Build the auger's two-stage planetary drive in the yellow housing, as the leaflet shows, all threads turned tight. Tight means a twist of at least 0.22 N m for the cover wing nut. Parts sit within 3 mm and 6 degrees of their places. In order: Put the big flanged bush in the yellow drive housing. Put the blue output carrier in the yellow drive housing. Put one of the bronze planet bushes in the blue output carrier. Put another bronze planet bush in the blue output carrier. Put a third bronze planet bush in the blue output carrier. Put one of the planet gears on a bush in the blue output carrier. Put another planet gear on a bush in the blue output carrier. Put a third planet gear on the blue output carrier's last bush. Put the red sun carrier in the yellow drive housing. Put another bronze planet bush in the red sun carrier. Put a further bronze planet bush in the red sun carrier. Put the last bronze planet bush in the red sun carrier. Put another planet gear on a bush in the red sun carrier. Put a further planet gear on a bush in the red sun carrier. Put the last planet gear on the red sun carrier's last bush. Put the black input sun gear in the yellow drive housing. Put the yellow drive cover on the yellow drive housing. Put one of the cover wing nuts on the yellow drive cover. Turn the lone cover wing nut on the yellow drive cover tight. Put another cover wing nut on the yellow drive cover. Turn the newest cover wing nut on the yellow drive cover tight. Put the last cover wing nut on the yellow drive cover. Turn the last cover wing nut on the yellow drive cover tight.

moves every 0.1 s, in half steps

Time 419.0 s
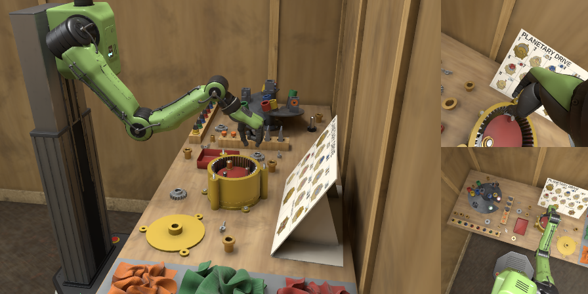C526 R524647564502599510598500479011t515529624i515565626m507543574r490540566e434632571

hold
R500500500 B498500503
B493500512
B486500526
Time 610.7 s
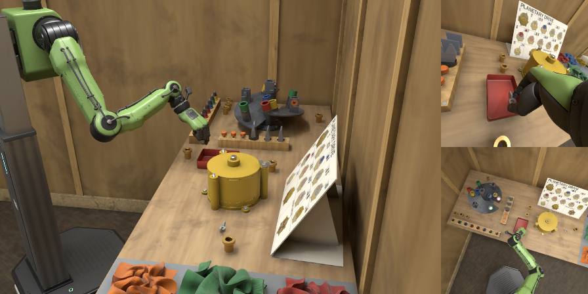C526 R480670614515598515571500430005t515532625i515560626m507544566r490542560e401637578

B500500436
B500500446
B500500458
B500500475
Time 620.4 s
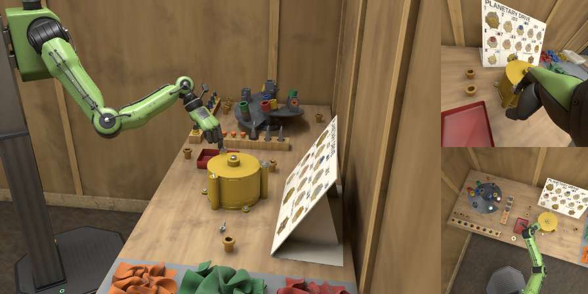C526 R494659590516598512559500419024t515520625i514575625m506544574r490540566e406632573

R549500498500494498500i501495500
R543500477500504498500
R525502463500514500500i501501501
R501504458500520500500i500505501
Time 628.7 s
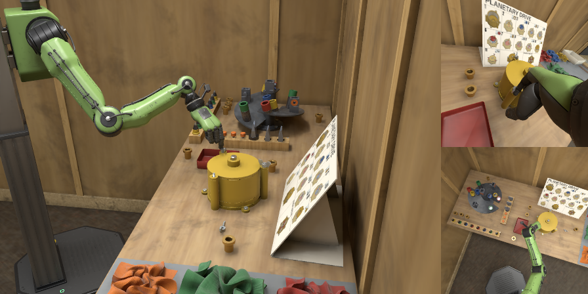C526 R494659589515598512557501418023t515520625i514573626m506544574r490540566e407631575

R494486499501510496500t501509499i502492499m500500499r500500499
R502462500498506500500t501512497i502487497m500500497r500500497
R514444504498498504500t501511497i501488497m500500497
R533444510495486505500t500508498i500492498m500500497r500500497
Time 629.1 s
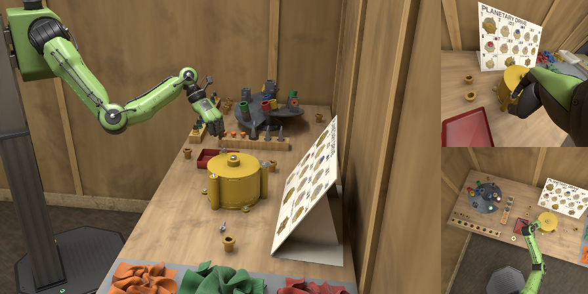C526 R496650590515598510555500417004t516533622i517560623m506544571r490540563e410629575

R549460514495476509500m500500497r500500497
R551478515495474509500t499492503i498509503m500499503r500500503
R543490514495476507500i499510503
R527502510496482503500m500500504
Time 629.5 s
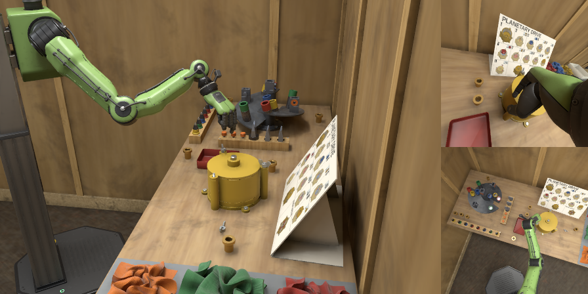C526 R505646592507599508569501427012t515528624i515567625m506543573r490540565e418624581

R517506508498488502500
R507506505500494500500m500501501
R503502504500496500500
hold
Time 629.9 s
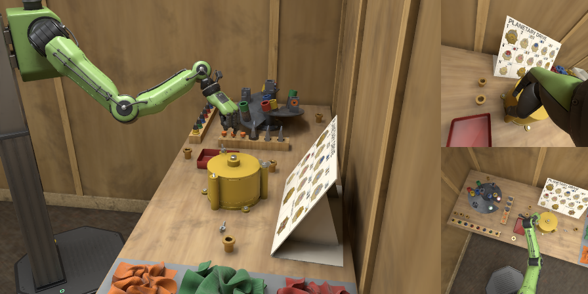C526 R507647593506600508572501431015t515526625i515568626m506544574r490540566e419624583

hold
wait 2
B501500497
B505500487
B510500473
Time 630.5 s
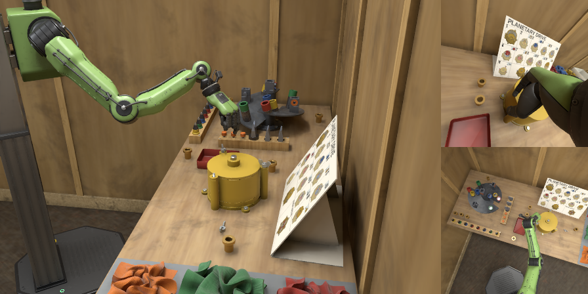C526 R507647591506599508571501430015t515526625i515568626m506544574r490540566e419624582

R500502498500502500500 B515499458
B519499446
R501500496 B523499437
B526498431
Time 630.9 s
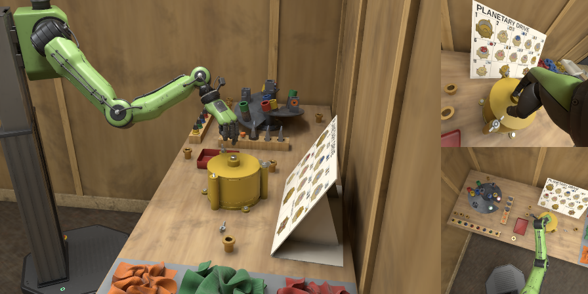C526 R505647567507599507560501420015t515526625i515568626m506544574r490540566e417624571

B527498425
B528498424
B527498426
B526498429
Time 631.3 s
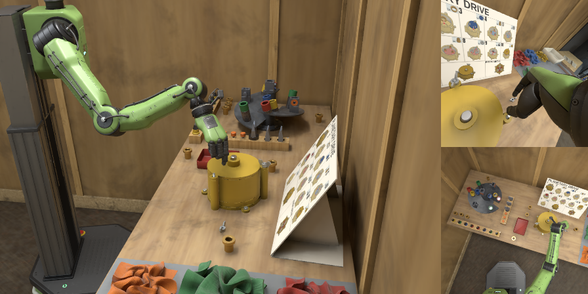C526 R497647533509599505540501408015t515526625i515568626m506544574r490540566e412624556

B524498435
B520499445
B516499457
R500500502 B511499470
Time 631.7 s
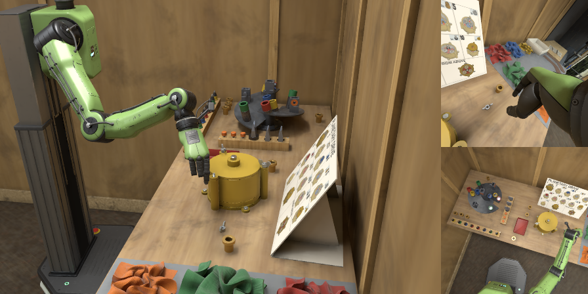C526 R486647508509599504524501403015t515526625i515568626m506544574r490540566e406624546

B506499483
R501498504
hold
hold
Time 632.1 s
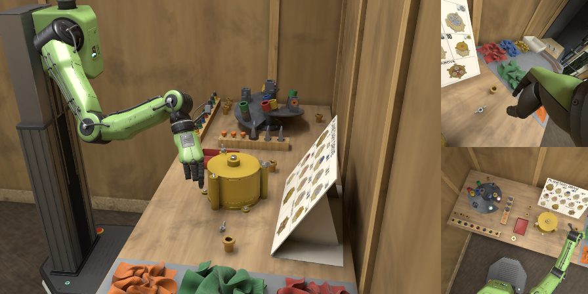C526 R484647505510599504522501402015t515526625i515568626m506544574r490540566e405624544

hold
hold
hold
hold
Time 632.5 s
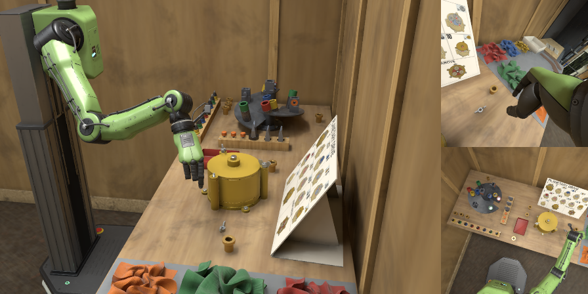C526 R484647505510599504522501402015t515526625i515568626m506544574r490540566e405624544

R506510501500494502500 B500500500
R516524500500488502500
R526540499499480504500
R533550498497474506500
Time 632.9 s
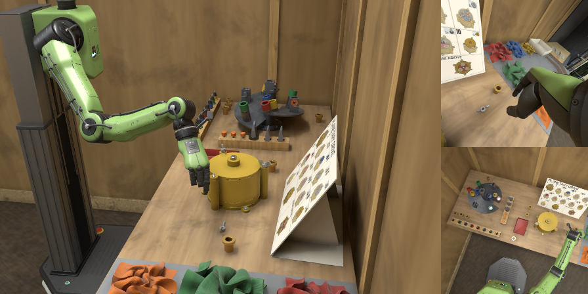C526 R488653505507600504532502405015t515526625i515568626m506544574r490540566e406624546

R536558503497470506500
R536562505495468505500
R531562508495470505500
R527556508495474505500
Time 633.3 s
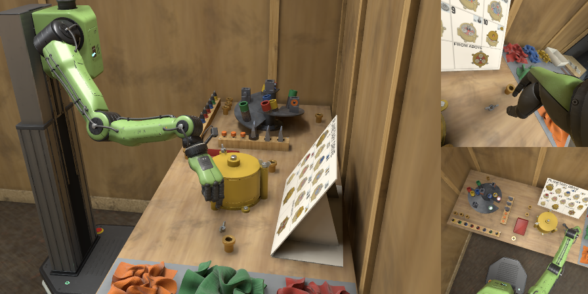C526 R494666506501600502552501415015t515526625i515568626m506544574r490540566e410625550

R521542509496480503500
R511528505496486501500
R505514505
R502504502500498500500
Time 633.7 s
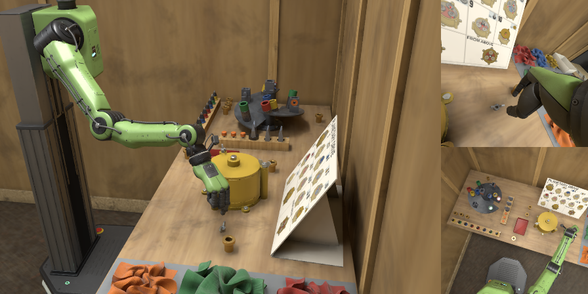C526 R497671507500600500559500420015t515526625i515568626m506544574r490540566e412625552

hold
hold
hold
R502514502500496500500
R507532507500494500500
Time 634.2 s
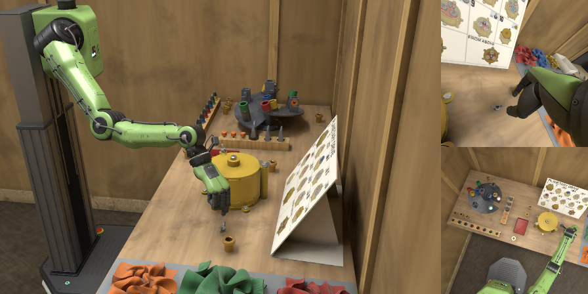C526 R497673507500600500561500420015t515526625i515568626m506544574r490540566e412625552

R511550509500490500500
R511556507500488500500
R509552505500490500500
R505540505500492498500
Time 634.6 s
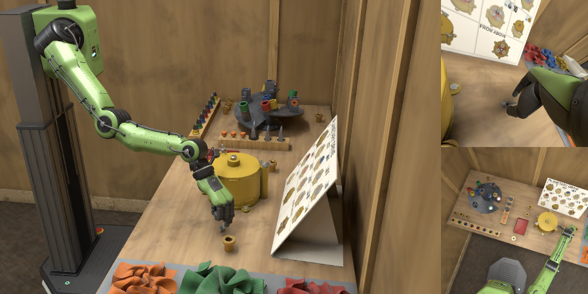C526 R499684508500600500566500425015t515526625i515568626m506544574r490540566e415624555

R502530502
R500524502500496500500
R500518500
R500516500500498500500
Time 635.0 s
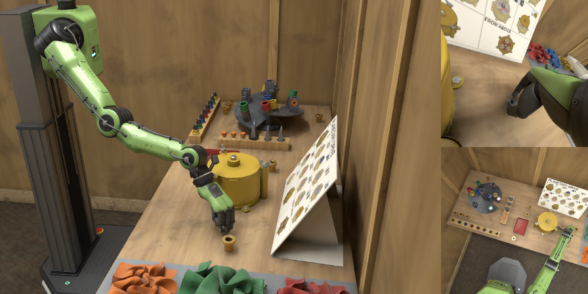C526 R499689508500600500568500427015t515526625i515568626m506544574r490540566e417624555

R500510500
hold
hold
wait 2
Rt500507500i500495500
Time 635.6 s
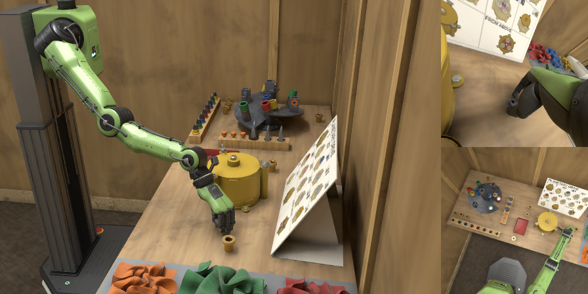C526 R500690508500600500568500427015t515526625i515568626m506544574r490540566e417623556

hold
Ri500494500
Rt500506500i500493500
Rt500505500i500493500
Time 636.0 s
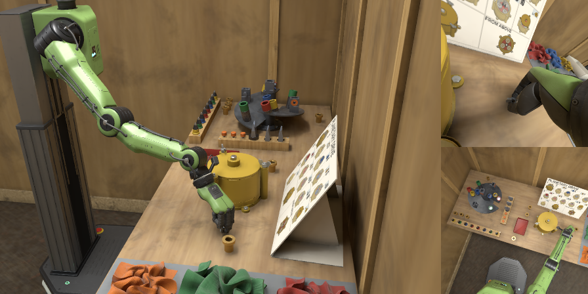C526 R500690508500600500568500427005t515533625i515563626m506544574r490540566e417623556

Rt500502499i500496499
Rt501506497i501492497m500500499r500500499
Rt501511496i502488496m500500497r500500497
Rt501513496i502487496
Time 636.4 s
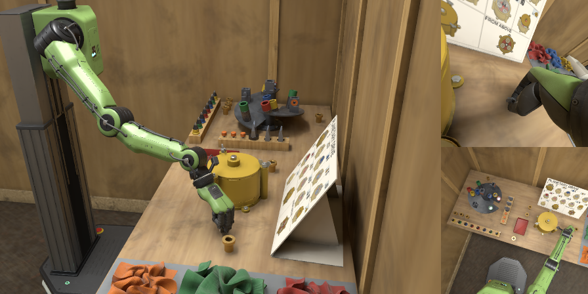C526 R500690508500600500568500427004t515534624i515562626m506544573r490540564e417623556

Rm500500497r500500497
R500492502m500500497r500500497
R500476502500504500500m500500497
R503448504m500500497r500501497
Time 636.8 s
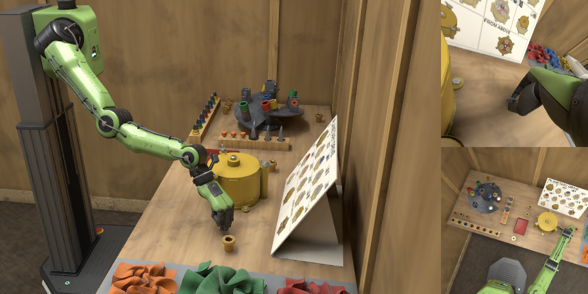C526 R499687509500600500567500426004t515534624i515561626m506544569r490540560e416624555

R504424515500504500500
R502410531500504500500m500500497r500501497
R498406544
R491408553500500500500m500500497r500501498
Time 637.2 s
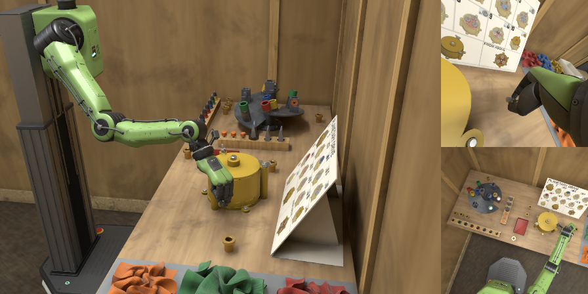C526 R499668516500600500566500425004t515534624i515561626m507544566r490541557e412627555

R482410558500498500500
R472420563m500500497r500501499
R463436566500496502500
R462460560502496502500
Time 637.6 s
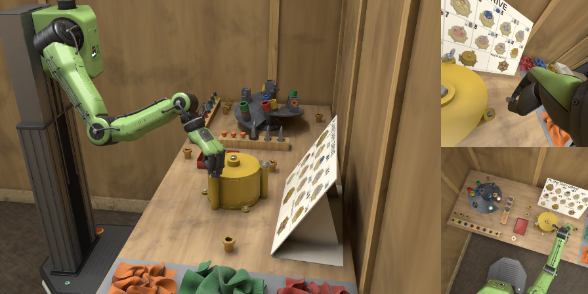C526 R492653528500600499567499426004t515534624i515561626m507544563r490543556e408631556

R468480546502496502500
R480492530
hold
R501500504
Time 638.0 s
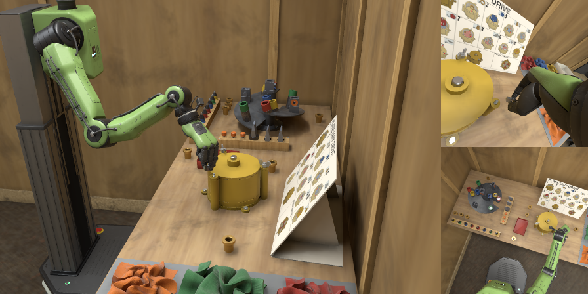C526 R489651533500600500568500427004t515534624i515561626m507544563r490543556e405634557

R502502502
hold
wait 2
R505504507500496500500
R512508516500492500500
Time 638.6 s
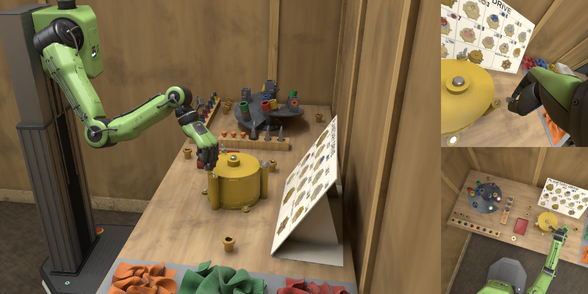C526 R489651534500600500569500428004t515534624i515561626m507544563r490543556e405634558

R518512520500488500500
R519514523500486500500
R516518518500490498500
R509518509500494498500
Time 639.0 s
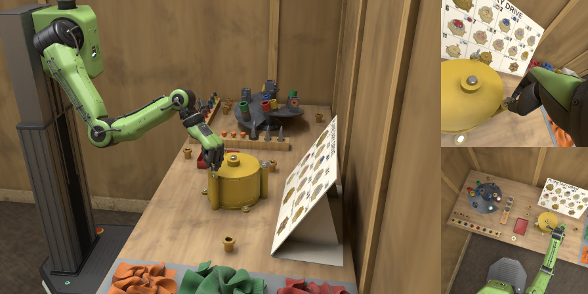C526 R493654538500600500575500434004t515534624i515561626m507544563r490543556e406635561

R502512502
hold
hold
hold
R500502502
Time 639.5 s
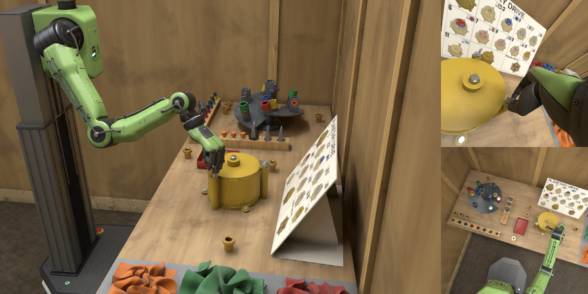C526 R493656538500600500576500434004t515534624i515561626m507544563r490543556e406635561

R500504500
R500506500
R500506500
R500506500500498500500
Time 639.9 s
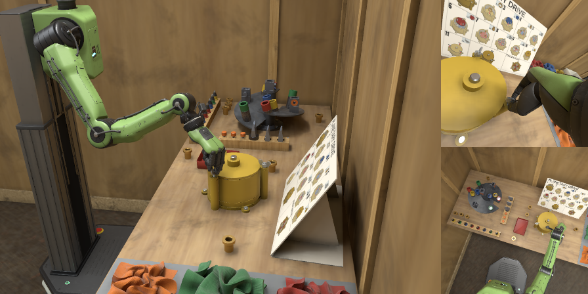C526 R493657538500600500576500435004t515534624i515561626m507544563r490543556e405636562

R500506500
R500508502
R500508502
hold
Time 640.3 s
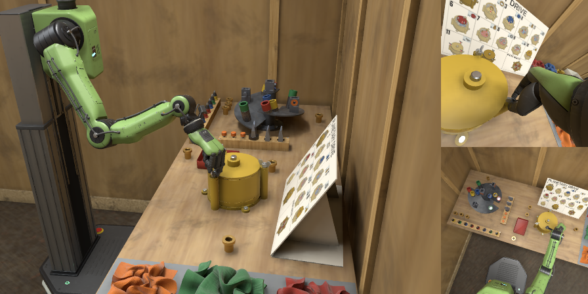C526 R493659539500600500576500435004t515534624i515561626m507544563r490543556e405636562

R498502500
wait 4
Rt500506498i501494498
Rt500499500i500499500
Rt500498500i500501500
Rt500497500i500502500
Rt500496500i500503500
Rt500493500i500507499m500500502r500499502
